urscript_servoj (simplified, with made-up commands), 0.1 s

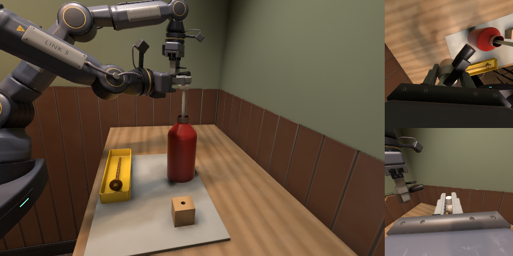R joints -69 56 -43 87 -8 -33 26, 585 239 339, 77 64 0, 64 -77 0, 12. L joints 4 34 -12 38 -13 103 -26, 543 404 326, 0 0 -100, -15 -99 0, 47. Torso joints 553. Base. Camera 597 -402 412, 3 94 -33, 100 -1 6
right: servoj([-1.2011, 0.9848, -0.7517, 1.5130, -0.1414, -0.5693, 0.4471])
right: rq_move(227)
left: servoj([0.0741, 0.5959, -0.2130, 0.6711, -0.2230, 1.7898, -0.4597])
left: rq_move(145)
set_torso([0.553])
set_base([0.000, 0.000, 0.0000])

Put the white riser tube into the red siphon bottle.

right: servoj([-1.1839, 1.0934, -0.7526, 1.5579, -0.0679, -0.7029, 0.4354])
right: rq_move(237)
left: servoj([0.0737, 0.5947, -0.2130, 0.6744, -0.2230, 1.7876, -0.4590])
left: rq_move(169)
set_torso([0.554])
set_base([0.000, 0.000, -0.0001])
